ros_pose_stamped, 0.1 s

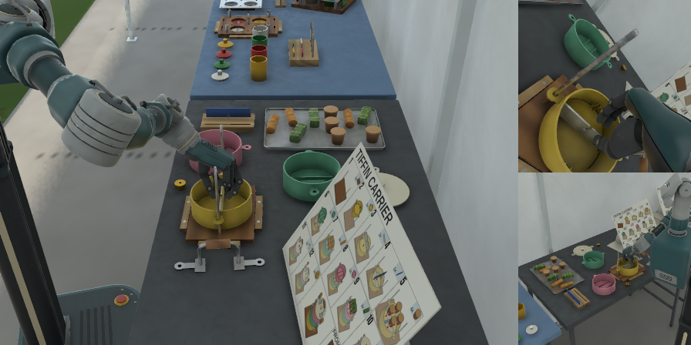R 423 -253 75, 1 -21 -98, 98 -18 5, 18, tips 15 30 125, 23 63 126, 6 63 125, -9 39 64, -21 39 59. Base. Camera 259 -1294 867, 19 79 -58, 97 -25 -1
pose: {position: {x: 0.4228, y: -0.2527, z: 0.0745}, orientation: {x: 0.765, y: 0.635, z: -0.063, w: 0.086}}
gripper: {position: 0.0180}
thumb: {thumb_x: 0.0148, thumb_y: 0.0301, thumb_z: 0.1246}
index: {index_x: 0.0233, index_y: 0.0628, index_z: 0.1258}
middle: {middle_x: 0.0063, middle_y: 0.0634, middle_z: 0.1254}
ring: {ring_x: -0.0093, ring_y: 0.0394, ring_z: 0.0639}
little: {little_x: -0.0212, little_y: 0.0394, little_z: 0.0587}
base: {forward: 0.0000, left: 0.0000, turn_left: 0.000}

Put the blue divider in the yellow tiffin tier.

pose: {position: {x: 0.4397, y: -0.2421, z: 0.1000}, orientation: {x: 0.745, y: 0.659, z: -0.064, w: 0.078}}
gripper: {position: 0.0181}
thumb: {thumb_x: 0.0149, thumb_y: 0.0303, thumb_z: 0.1247}
index: {index_x: 0.0242, index_y: 0.0637, index_z: 0.1258}
middle: {middle_x: 0.0063, middle_y: 0.0636, middle_z: 0.1255}
ring: {ring_x: -0.0103, ring_y: 0.0393, ring_z: 0.0654}
little: {little_x: -0.0209, little_y: 0.0394, little_z: 0.0591}
base: {forward: -0.0001, left: -0.0001, turn_left: 0.000}
